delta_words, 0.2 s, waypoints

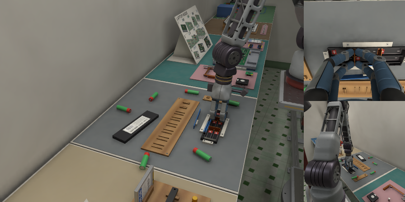R 255 557 873, 0 100 0, -39 0 -92, 1, tips 18 -8 146, 18 9 146, -18 9 146, -18 -8 146. Base. Camera 583, 0 49 87, 100 0 0

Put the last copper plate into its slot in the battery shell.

R right 0 tipaway 0 open 13t500493500i500507500m500507500r500492500 B500500500
